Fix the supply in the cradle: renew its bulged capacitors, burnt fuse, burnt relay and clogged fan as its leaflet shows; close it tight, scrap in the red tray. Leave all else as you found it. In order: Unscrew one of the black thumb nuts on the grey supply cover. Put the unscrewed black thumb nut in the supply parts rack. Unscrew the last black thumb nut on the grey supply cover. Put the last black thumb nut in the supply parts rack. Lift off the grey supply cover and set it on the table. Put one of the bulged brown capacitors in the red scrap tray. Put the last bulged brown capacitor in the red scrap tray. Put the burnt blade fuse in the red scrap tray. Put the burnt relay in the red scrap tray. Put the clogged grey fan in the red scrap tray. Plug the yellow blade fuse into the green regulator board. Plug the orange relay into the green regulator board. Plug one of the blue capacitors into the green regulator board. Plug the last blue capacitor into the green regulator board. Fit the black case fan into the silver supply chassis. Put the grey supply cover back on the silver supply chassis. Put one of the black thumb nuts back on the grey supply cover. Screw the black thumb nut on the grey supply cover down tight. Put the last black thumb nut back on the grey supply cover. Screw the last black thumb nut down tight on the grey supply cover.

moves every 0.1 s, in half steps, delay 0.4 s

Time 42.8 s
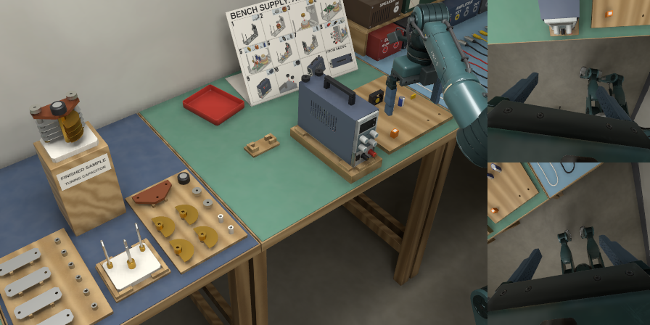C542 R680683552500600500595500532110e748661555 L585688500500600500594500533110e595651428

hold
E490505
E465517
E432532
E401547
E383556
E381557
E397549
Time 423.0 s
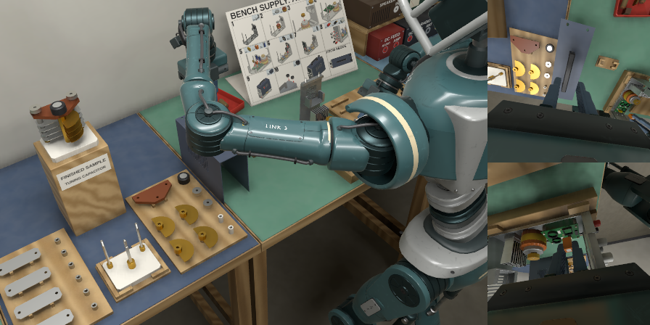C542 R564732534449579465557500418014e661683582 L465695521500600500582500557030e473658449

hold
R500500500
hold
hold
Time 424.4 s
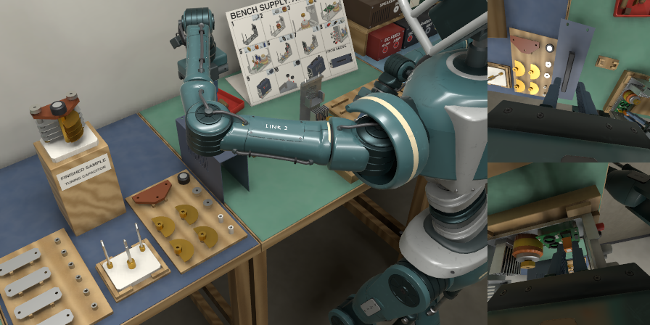C542 R561737532449579465557500418014e658686582 L465695521500600500582500557030e474658449

R500502500
R498502499
hold
hold
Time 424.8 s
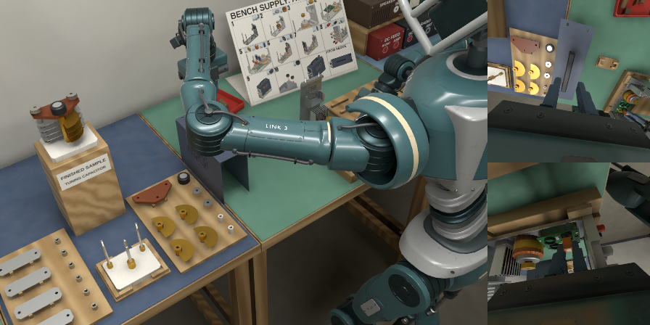C542 R562737532450579464557500418014e658686582 L465695521500600500582500557030e474658449

R499502502
hold
R498502499
R500502500
R500502500
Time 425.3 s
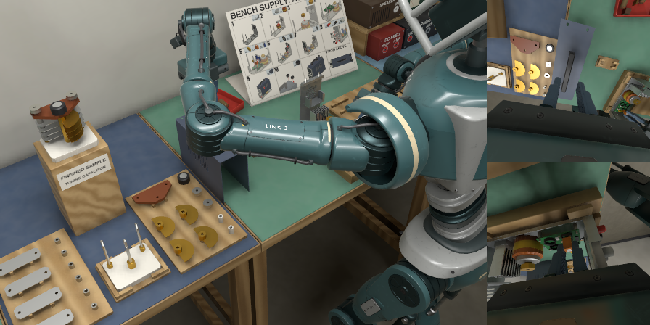C542 R561738532450579464557500418014e658687582 L465695521500600500582500557030e474658449

R500502500
R500504500
hold
R500506500
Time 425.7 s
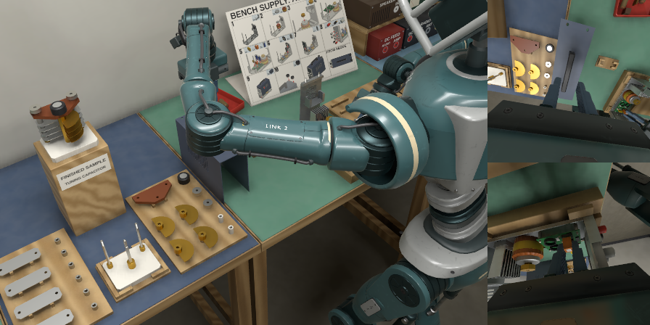C542 R561738532450579464557500418014e658687582 L465695521500600500582500557030e473658449

hold
R500500500
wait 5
R500500500
R500502500
hold
hold
hold
R500504500
hold
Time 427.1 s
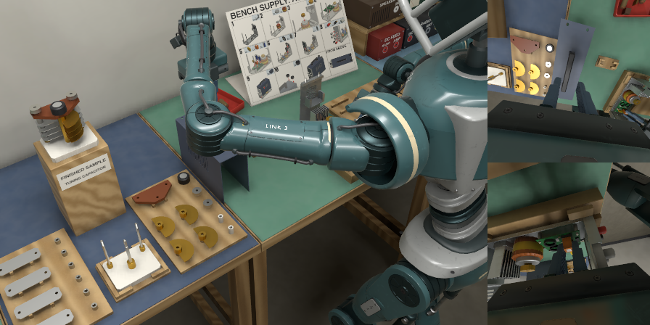C542 R561738532449579464557500418014e658687582 L465695521500600500582500557030e474658449

hold
R500504500
R500502500
R500502500
hold
R500504500
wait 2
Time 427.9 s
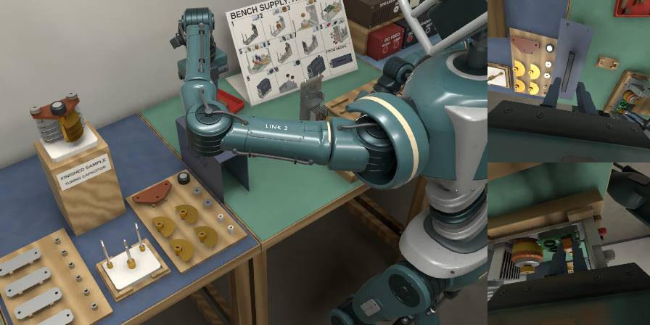C542 R561739532450579464557500418014e658688582 L465695521500600500582500557030e473658449

hold
R500502500
R500502500500500500514
R500500500500500500507
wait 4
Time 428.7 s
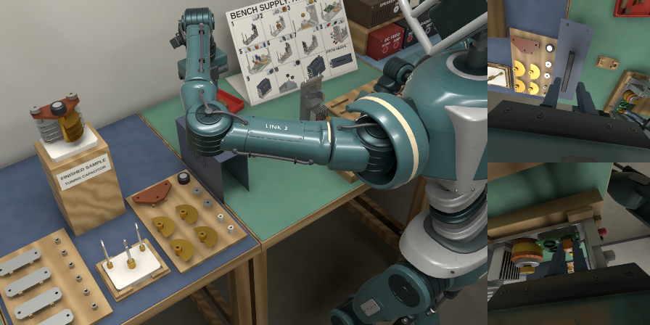C542 R561739532450579465557500418024e658688582 L465695521500600500582500557030e473658449

R505494503
R510486507
R514478512
R517474517501500498504
R526474530502498497500
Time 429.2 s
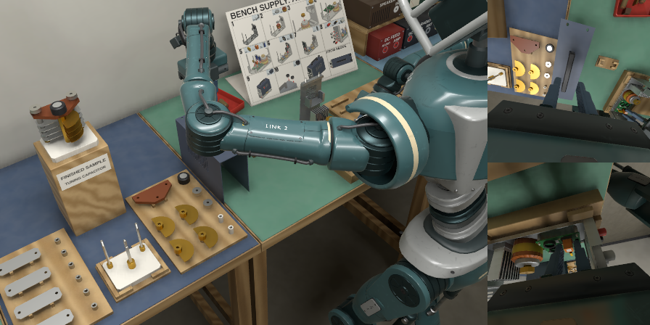C542 R561739532450579464557500418021e658687582 L465695521500600500582500557030e473658449

R535476541503494495500
R542480551506492492500
R545484558507488490500
R546486563508486491500
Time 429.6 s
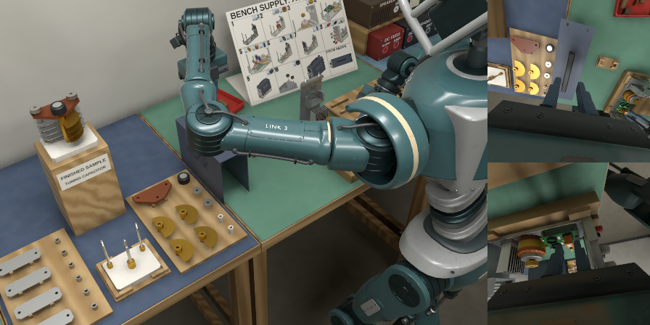C542 R565734535450579465557500418025e664683582 L465695521500600500582500557030e473658449

R547488566508486491500
R547496569510486490504
R546506571510486490500
R545514572508484491500e517488493
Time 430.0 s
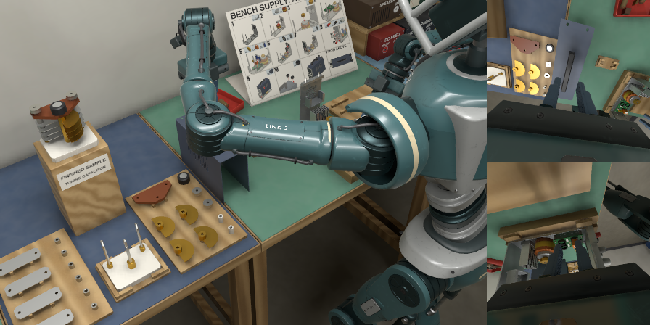C542 R574730547458584465563500423025e673678580 L465695521500600500582500557030e473658449

R544518574508484491500
R543518576508484491500
R539518573508484491500
R534518563510486492500
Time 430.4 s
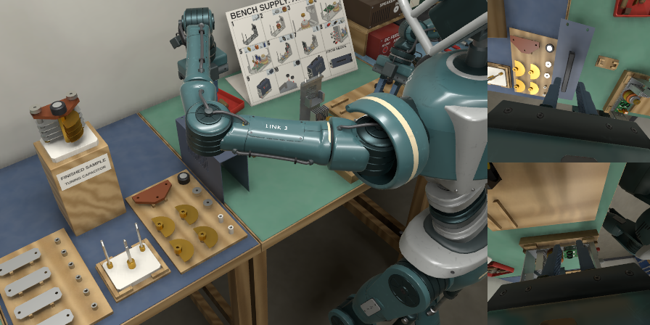C542 R585730562467588467571500430029e678675577 L465695521500600500582500557030e473658449

R531522550507490493503
R525528534
R515532520501498498500
R509530511502500501495
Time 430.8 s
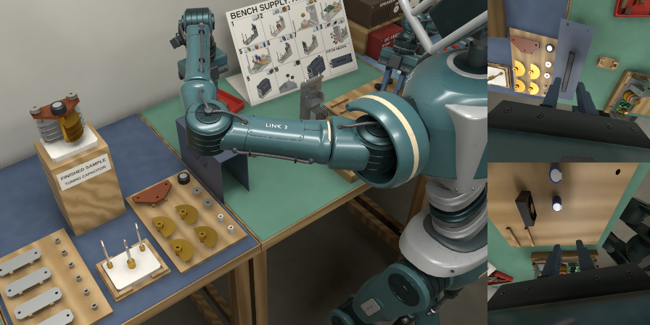C542 R594733578476592469579500439029e680674577 L465695521500600500582500557030e473658449

R504522505
R502512504
hold
hold
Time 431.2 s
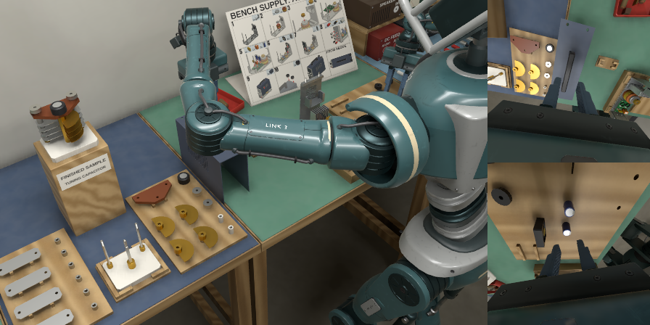C542 R598740585480593470582499442032e680676576 L465695521500600500582500557030e473657449

hold
hold
hold
R498502499
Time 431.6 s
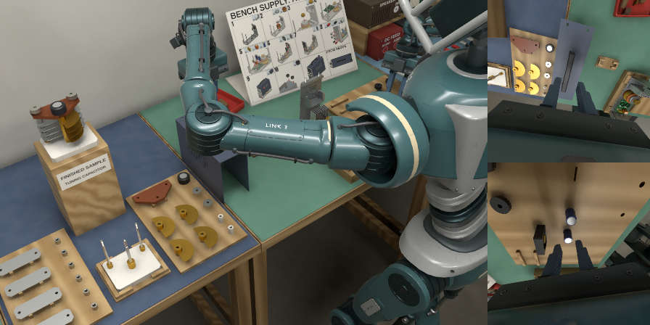C542 R599742585479593471581500442027e680676576 L465695521500600500582500557030e473657449

R499506497
R499510497500500500503
R500512500
R500512500
R498512499500500500495
R498512499
R500512500
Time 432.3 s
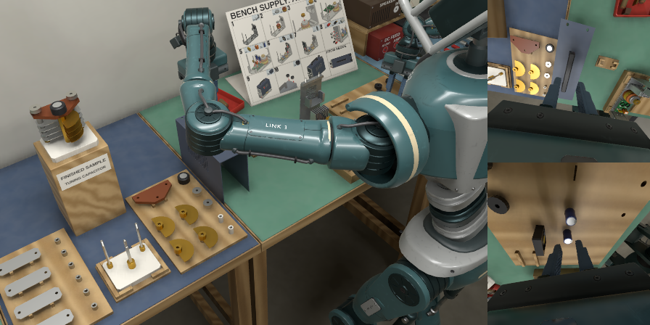C542 R599743585479593471581500442030e680677576 L465695521500600500582500557030e473657449

R500512500
R500512500
R500512500
R498510499
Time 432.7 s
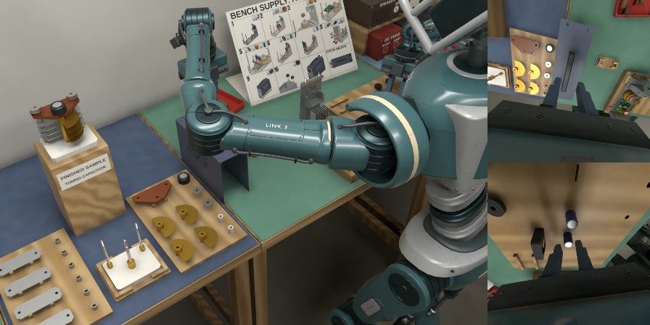C542 R599746585479593471581500442025e679678577 L465695521500600500582500557030e473657449

hold
hold
R500500500500498500475
hold
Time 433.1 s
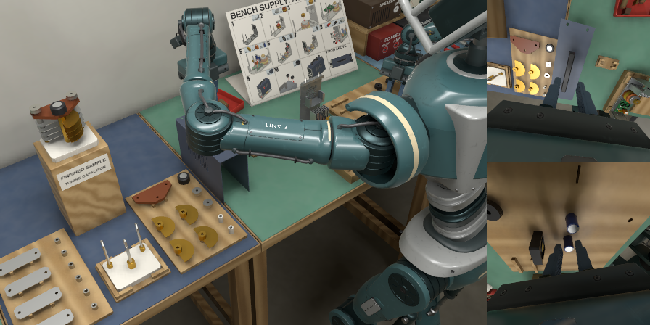C542 R599749585479593471581500442025e679679577 L465695521500600500582500557030e473657449

hold
hold
hold
hold
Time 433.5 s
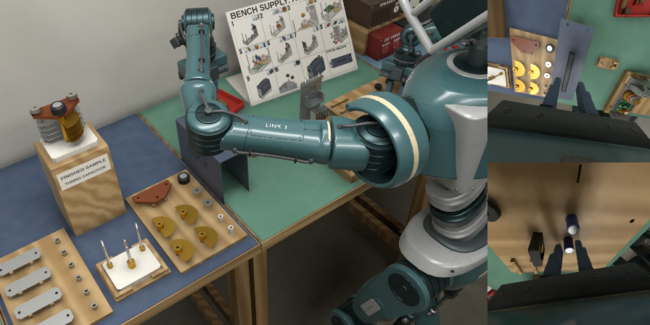C542 R598749585479593471582500442019e679679577 L465695521500600500582500557030e473657449

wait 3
R500496500
R500494500
R503492499
R503492499
R500494500
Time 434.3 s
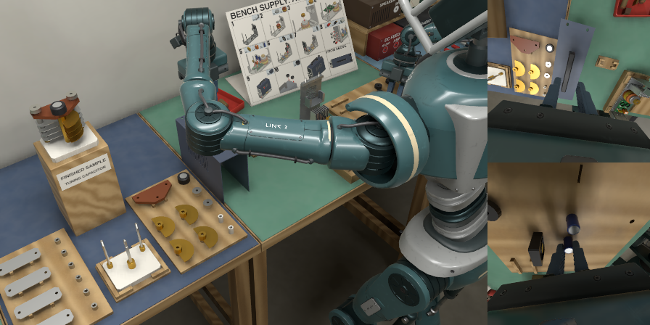C542 R598749585479593471582500443016e679679577 L465695521500600500582500557030e473657449

R498494499
R498492499
R500492500
R500492500
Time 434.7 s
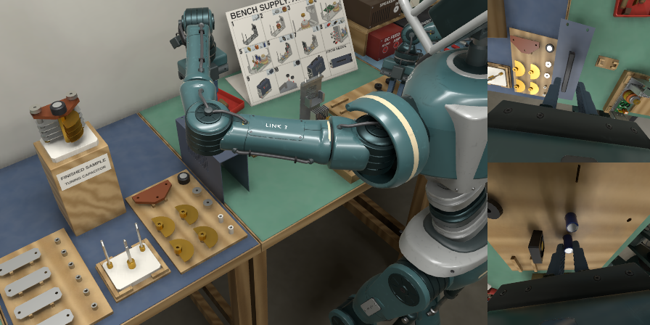C542 R599747585479593471582500443016e679678577 L465695521500600500582500557030e473657449

R500490500
R502488501
R503488499
R501488498
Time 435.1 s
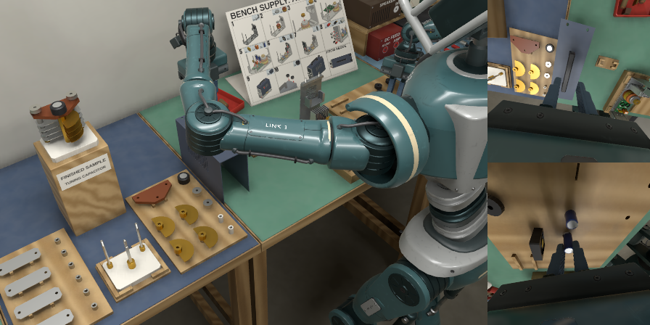C542 R598746585479593471582500443016e679678577 L465695521500600500582500557030e473657449

R500488500
R500490500
R500490500
R500492500
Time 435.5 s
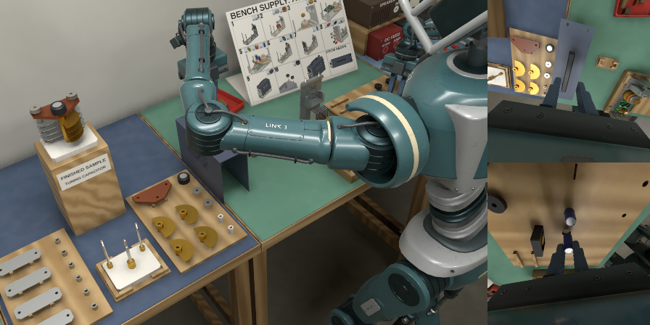C542 R599743584479593471582500442016e680677576 L465695521500600500582500557030e473657449

hold
hold
R497494498e499508502 Le501508503
R493488495
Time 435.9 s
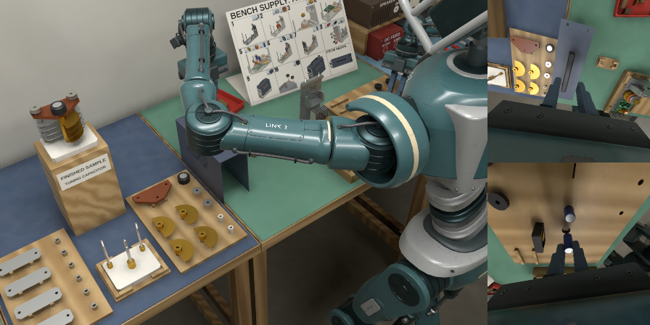C542 R599741585479593471582500443016e680676576 L465695521500600500582500557030e473657449

R490480490
R487472486
R482470480
R477468474
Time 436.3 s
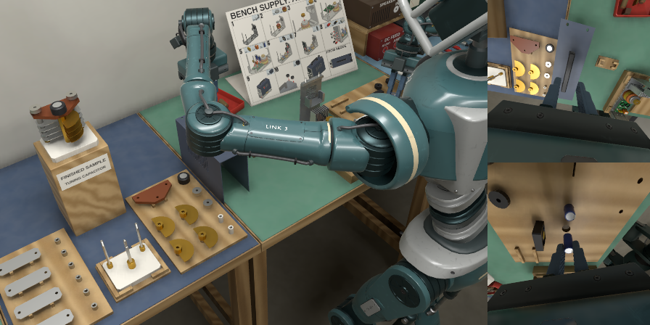C542 R598740584479593471582500443016e680677576 L465696521500600500582500557030e474659449

R471474465
R465482456
R456484450
R452484447
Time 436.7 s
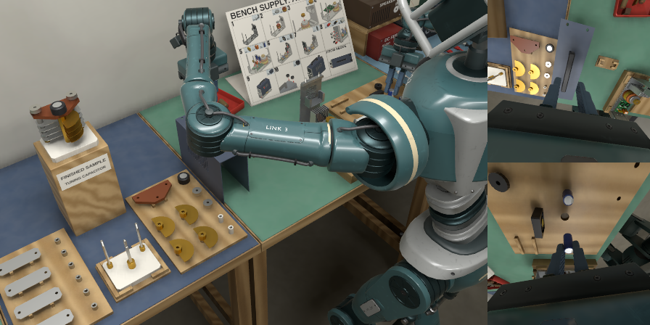C542 R594733580479593471582500443016e678676577 L465695521500600500582500557030e474658449

R454486444
R457486443
R458484442e454494514
R456484440
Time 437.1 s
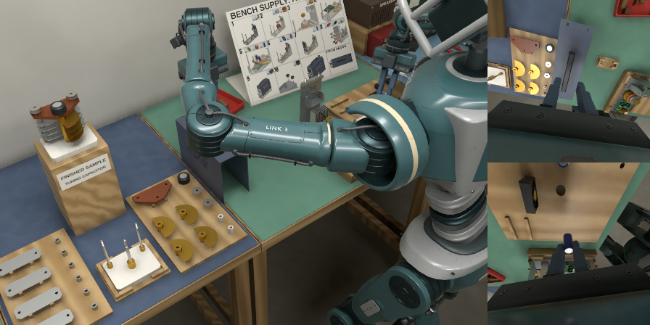C542 R585729569480593471582500443016e672676580 L465695521500600500582500557030e474659449

R452488443
R448494445
R444500447
R442504450
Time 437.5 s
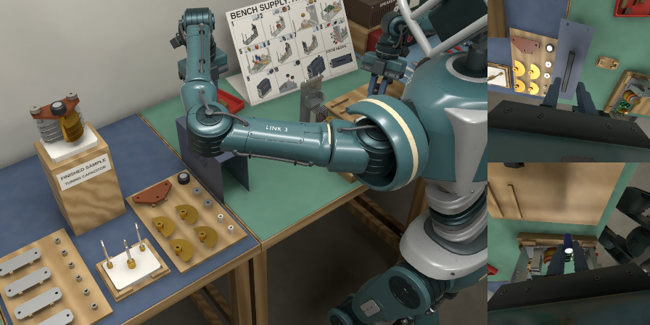C542 R575726556480593471582500443016e661676584 L465695521500600500582500557030e474659449

R446508455
R450510460
R457514468
R466518472
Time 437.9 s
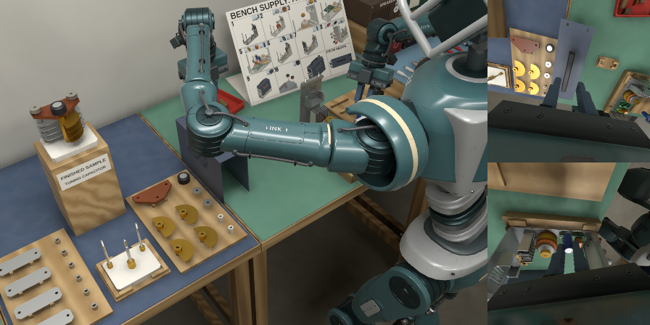C542 R563726545480593471582500443016e646677585 L465695521500600500582500557030e474659449

R476522481
R484524489
R489520495
R492514497
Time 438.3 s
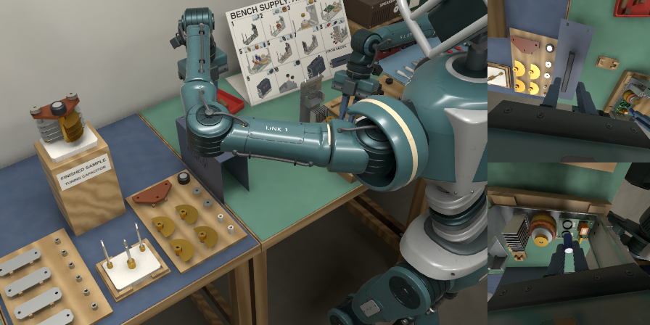C542 R554729537480593471582500443016e634679584 L465695521500600500582500557030e474659449

R497506498
R498502499
hold
hold
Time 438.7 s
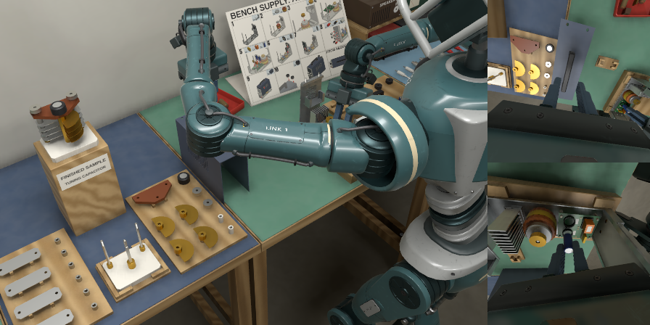C542 R551733535479593471582500443016e631682583 L465695521500600500582500557030e474659449

hold
hold
R503500499
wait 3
R500502500
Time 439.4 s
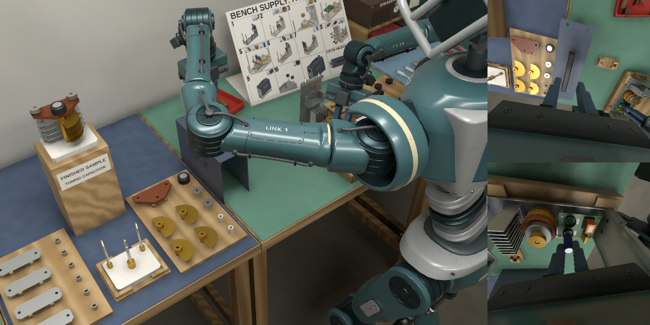C542 R551733535479593471582500443016e630682583 L465695521500600500582500557030e474659449

hold
R500502500
R500502500
R498502499
R498502499
R500502500
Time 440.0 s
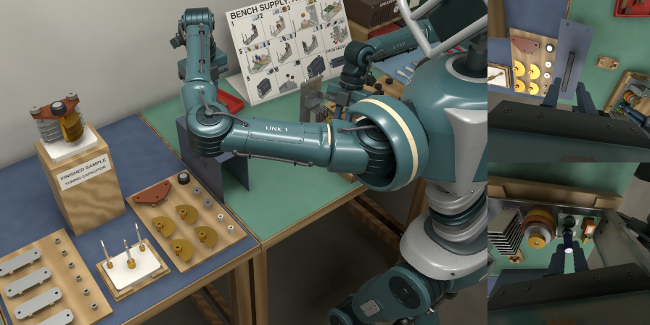C542 R551734535479593471582500443016e631682583 L465695521500600500582500557030e474659449

hold
R502502501
hold
R500502500
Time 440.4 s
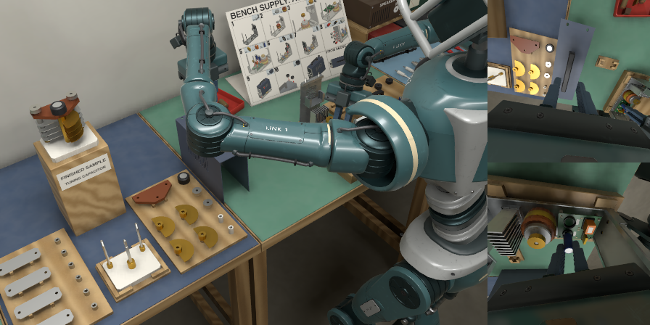C542 R551734535479593471582500443016e630682583 L465695521500600500582500557030e474659449

hold
R500502500
hold
R500502500
R500502500
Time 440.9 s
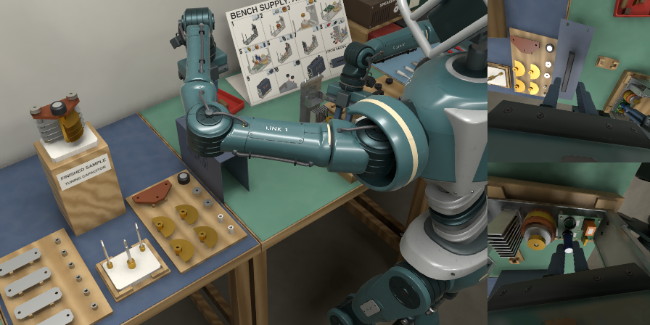C542 R551735535479593471582500443016e631682583 L465695521500600500582500557030e474659449

R502502501
hold
R499502502
R499504502
R502504501501502498500
R501502503
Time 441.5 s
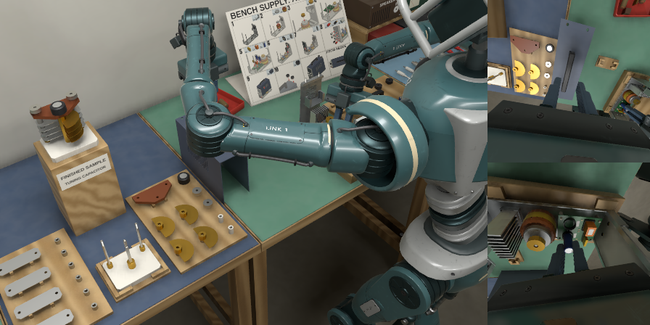C542 R551735535479593471582500443016e631683583 L465695521500600500582500557030e474659449

R499502502500500500500
hold
hold
hold
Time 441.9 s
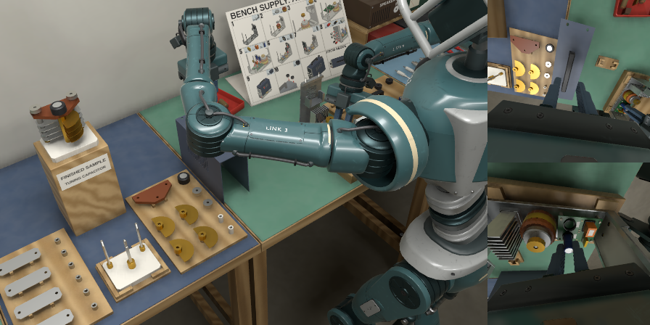C542 R551736535480593471581500442016e631683583 L465695521500600500582500557030e474659449

hold
R499502502
hold
Re500492500
R499504502
R502504501
hold
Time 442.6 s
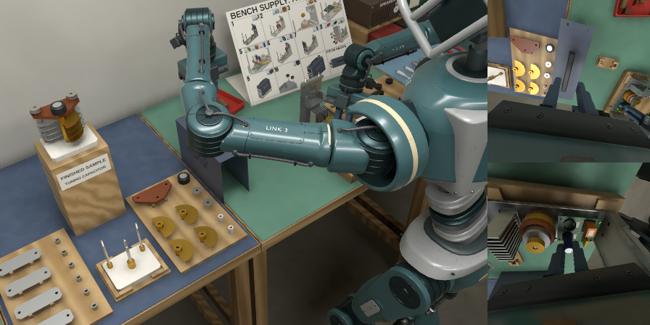C542 R551736535480593470582500442016e631683583 L465695521500600500582500557030e474659449

R502506501
R500506500
hold
hold
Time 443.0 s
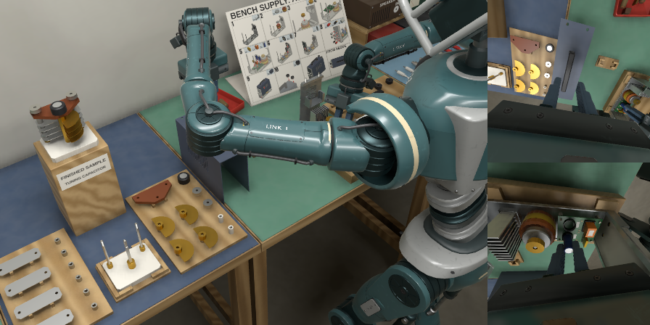C542 R551736535479593471581500442016e631682583 L465695521500600500582500557030e474658449

hold
R499504502501500498515
R499504502501500498506
R500502500
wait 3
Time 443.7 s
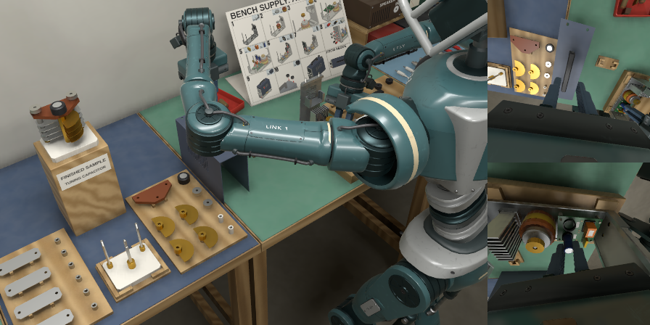C542 R551736535480594471581500442023e630682583 L465695521500600500582500557030e474658449

R500490500
R500480500499500502500
R503472502
R508468506
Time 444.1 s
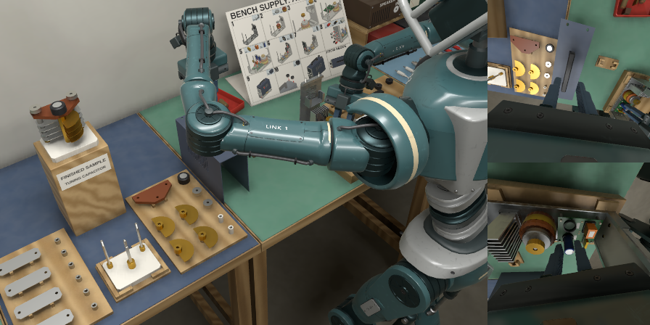C542 R551736535480594471581500442022e631682583 L465695521500600500582500557030e474658449

R519472515
R531480526500500500504
R543486540
R556488549
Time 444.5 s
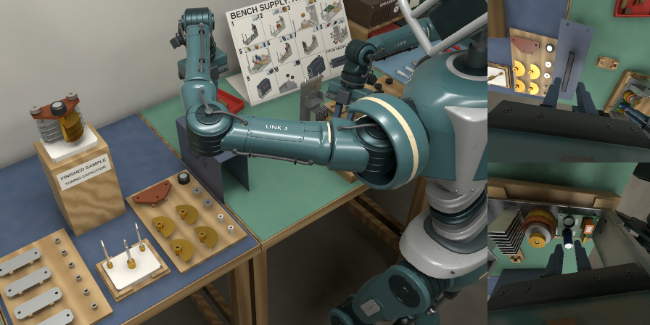C542 R552731536479593471581500442022e632680584 L465695521500600500582500557030e474658449

R565492554
R566496560
R563504560
R561512559498500499503
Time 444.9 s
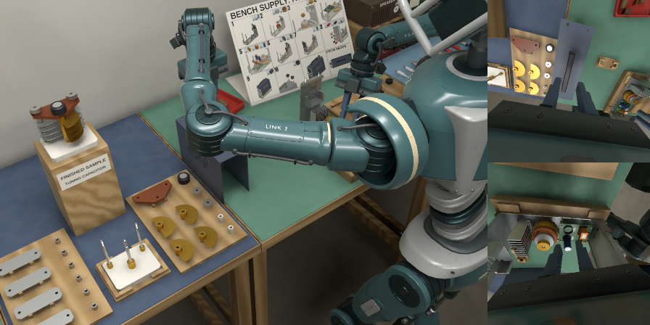C542 R561727544479593471581500442026e644677585 L465695521500600500582500557030e474658449

R560516561
R559516563500500500496
R558514564
R558514564
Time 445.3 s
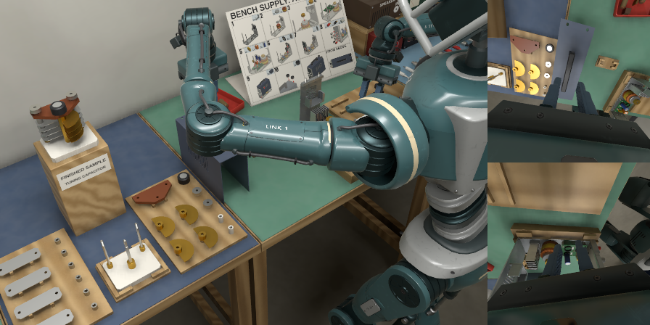C542 R575728557479593470581500442029e662677583 L465695521500600500582500557030e474658449

R557516566
R557518569
R554516562
R550514554
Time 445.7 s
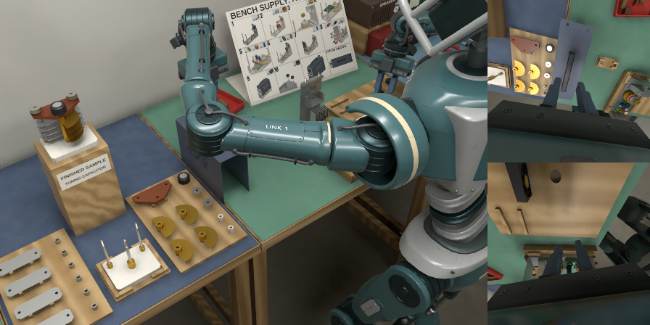C542 R588731571478593470581500442025e675677579 L465695521500600500582500557030e474658449

R544516545
R538520536
R529528525
R519532515
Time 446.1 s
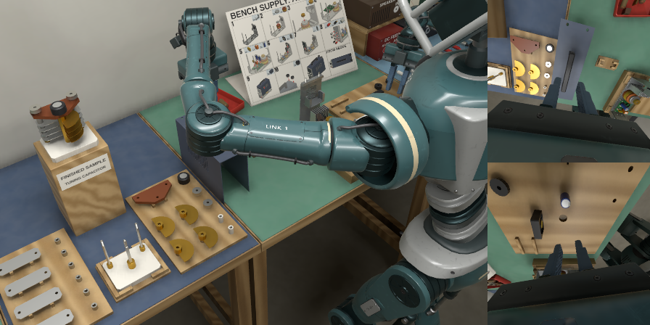C542 R600734585478593470581500442025e683676575 L465695521500600500582500557030e474658449

R512528511e499498502
R507518507
R504508505
hold
